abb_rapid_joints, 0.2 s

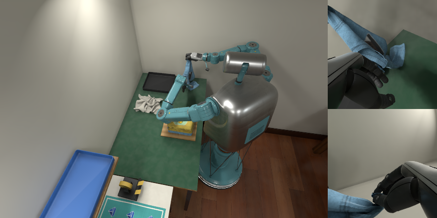R joints 104 39 -96 115 6 -42 57, 614 -36 293, 79 13 -60, 33 73 60, 0, tips 18 43 123, 23 56 126, 5 53 124. L joints 58 34 -49 118 51 -81 18, 487 87 117, 0 0 -100, -72 70 0, 25, tips 15 -27 124, 21 -67 125, 4 -67 125. Torso joints 246. Base. Camera -353 736 1195, 55 -29 -78, -52 -85 -5
T_ROB_R: MoveAbsJ [104.1,39.3,-96.2,114.8,6.2,-41.7,57.1], vmax, fine, tool0;
T_ROB_R: g_MoveTo 0.0;
T_ROB_R: Set_thumb [17.9,43.1,122.8];
T_ROB_R: Set_index [22.7,56.5,125.5];
T_ROB_R: Set_middle [5.2,53.2,123.9];
T_ROB_L: MoveAbsJ [57.5,33.9,-48.5,118.0,50.8,-81.2,18.4], vmax, fine, tool0;
T_ROB_L: g_MoveTo 25.5;
T_ROB_L: Set_thumb [15.1,-26.7,124.3];
T_ROB_L: Set_index [21.1,-67.0,125.2];
T_ROB_L: Set_middle [4.2,-67.4,125.0];
Set_torso [246.3];
Set_base [0.0,0.0,0.0];

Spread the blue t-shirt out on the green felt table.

T_ROB_R: MoveAbsJ [104.1,39.3,-96.2,114.7,6.1,-41.4,57.0], vmax, fine, tool0;
T_ROB_R: Set_thumb [19.6,72.3,106.6];
T_ROB_R: Set_index [19.2,33.3,114.2];
T_ROB_R: Set_middle [5.1,44.0,119.1];
T_ROB_L: MoveAbsJ [56.7,30.3,-50.7,116.1,46.7,-79.6,19.6], vmax, fine, tool0;
T_ROB_L: g_MoveTo 26.1;
T_ROB_L: Set_thumb [15.2,-25.7,124.3];
T_ROB_L: Set_index [21.1,-67.1,125.2];
T_ROB_L: Set_middle [4.2,-67.3,125.0];
Set_base [-0.1,-0.1,0.0];
